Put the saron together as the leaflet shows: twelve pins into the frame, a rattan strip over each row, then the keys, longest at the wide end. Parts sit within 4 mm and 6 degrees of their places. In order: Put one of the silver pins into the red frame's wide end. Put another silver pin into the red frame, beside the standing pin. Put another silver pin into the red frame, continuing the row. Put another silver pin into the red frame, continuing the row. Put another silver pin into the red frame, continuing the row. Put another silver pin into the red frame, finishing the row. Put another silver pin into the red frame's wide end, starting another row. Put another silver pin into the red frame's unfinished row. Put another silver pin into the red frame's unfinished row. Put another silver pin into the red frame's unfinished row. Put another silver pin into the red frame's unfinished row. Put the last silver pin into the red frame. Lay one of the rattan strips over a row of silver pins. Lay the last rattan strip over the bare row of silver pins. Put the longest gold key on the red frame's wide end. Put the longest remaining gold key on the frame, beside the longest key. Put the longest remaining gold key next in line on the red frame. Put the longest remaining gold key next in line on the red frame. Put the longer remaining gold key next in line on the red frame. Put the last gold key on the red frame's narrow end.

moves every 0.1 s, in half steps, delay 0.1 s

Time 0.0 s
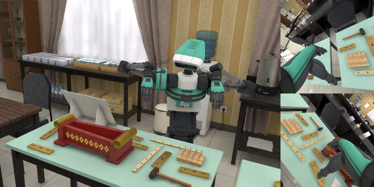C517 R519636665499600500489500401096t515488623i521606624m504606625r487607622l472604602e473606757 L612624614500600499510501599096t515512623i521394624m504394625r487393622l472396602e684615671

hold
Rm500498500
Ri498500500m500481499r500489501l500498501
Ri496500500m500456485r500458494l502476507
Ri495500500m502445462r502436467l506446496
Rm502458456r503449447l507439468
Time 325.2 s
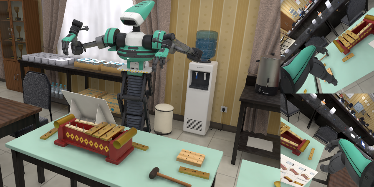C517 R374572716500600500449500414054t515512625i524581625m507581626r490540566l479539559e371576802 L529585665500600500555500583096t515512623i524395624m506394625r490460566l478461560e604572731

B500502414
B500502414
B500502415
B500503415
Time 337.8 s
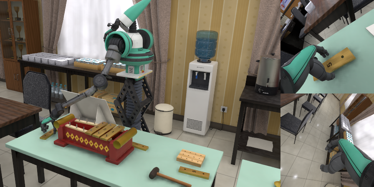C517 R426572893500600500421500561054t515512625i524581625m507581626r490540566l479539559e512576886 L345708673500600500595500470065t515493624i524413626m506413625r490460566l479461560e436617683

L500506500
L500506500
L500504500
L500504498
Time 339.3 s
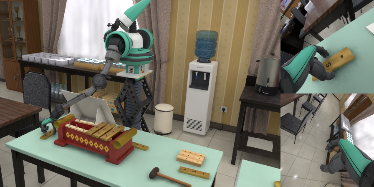C517 R426572893500600500421500561054t515512625i524581625m507581626r490540566l479539559e512576886 L345709673499600500595501470060t515491624i524415626m506415625r490460566l479461560e434617684

L502500500t500496500i500505500m500505500
Lt500501500i500505500m500505500
L500500500i500505500m500505500
Li500505500m500505500
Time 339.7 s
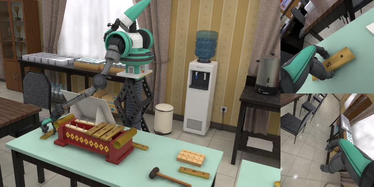C517 R426572893500600500421500561054t515512625i524581625m507581626r490540566l479539559e512576886 L345709673499600500595500470052t515487624i524420626m506421625r490460566l479461560e435617684

Li500505500m500505500
Li500505500m500505500
Li500506500m500505500
Li500506500m500505500
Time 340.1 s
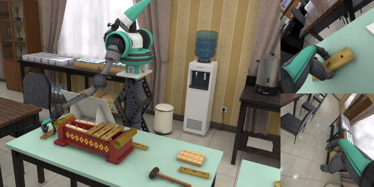C517 R426572893500600500421500561054t515512625i524581625m507581626r490540566l479539559e512576886 L345709673499600500595501470048t515489624i524425626m506427625r490460566l479461560e435617684

Li500506500m500505500
Li500506500m500499500
Lt500491500i499505499m500504499
Lt501476497i499511497m500510496r500500497l500500498
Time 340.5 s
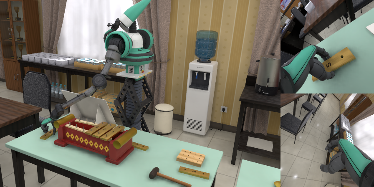C517 R426572893500600500421500561054t515512625i524581625m507581626r490540566l479539559e512576886 L344709673499600500595501470044t515490624i524430626m506430626r490460566l479461560e434617684

Lt503463491i498517494m499517493
Lt503461489i498520493m499518492r500500497l501500497
Lt503460488i497522493m499520492r500500497l501500497
hold
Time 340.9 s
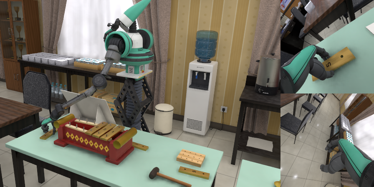C517 R426572893500600500421500561054t515512625i524581625m507581626r490540566l479539559e512576886 L345709673499600500595500470039t515485624i524431625m506431625r490460563l479461558e434617684

Lr500500497l500500498
Lr500500497l500500498
hold
L500496500r500499497l500499498
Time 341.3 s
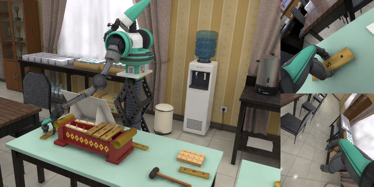C517 R426572893500600500421500561054t515512625i524581625m507581626r490540566l479539559e512576886 L345709673500600500595500470039t515485625i524431626m506431625r490460560l479461555e435617684

L500480500
L502458498
L509432493r500499499l500499498
L525410488500502500500
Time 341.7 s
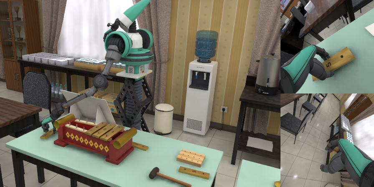C517 R426572893500600500421500561054t515512625i524581625m507581626r490540566l479539559e512576886 L345707673500600500595500470039t515485625i524431626m506431625r490459557l479460553e438617681

L542400482500504500500
L550396476500504500500t504461488r499499499
L554398475502504500500
L553398472502506500500
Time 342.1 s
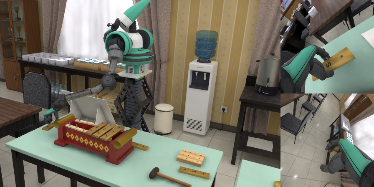C517 R426572893500600500421500561054t515512625i524581625m507581626r490540566l479539559e512576886 L353688669500600499595500468039t515485625i524431626m506431625r490458556l478459551e454613670

L555400471
L559404471500506498500
L569412468502506498500
L578424461502506500500
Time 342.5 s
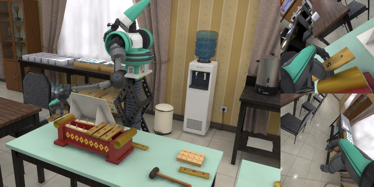C517 R426572893500600500421500561054t515512625i524581625m507581626r490540566l479539559e512576886 L365668663499600499594500465039t515486625i524431626m506431625r490458556l478459551e469605662

L588444455500506500500
L595464452e571486516
L599482448502504498500e565506536
L601492449502506498500e554520549
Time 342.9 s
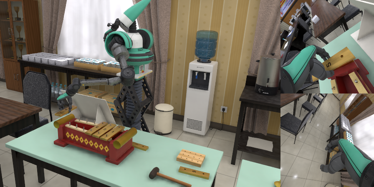C517 R426572893500600500421500561054t515512625i524581625m507581626r490540566l479539559e512576886 L383657654499600499592500461039t515486625i524431626m506431625r490458556l478459551e485600663

L601500449e548516546
L601504451500504500500e547498532
L603508451500506500500
L599508450
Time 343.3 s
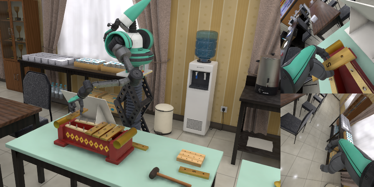C517 R426572893500600500421500561054t515512625i524581625m507581626r490540566l479539559e512576886 L404658643499600500591500458039t515486625i524431626m506431625r490458556l478459551e497603672

L584510457500504498500
L565514468
L538522483
L517524493
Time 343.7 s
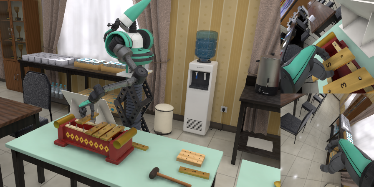C517 R426572893500600500421500561054t515512625i524581625m507581626r490540566l479539559e512576886 L422661634500600500589500455039t515486625i524431626m506431625r490458556l478459551e503600675

L504514500
hold
hold
Lt502460488r500499500l500499500
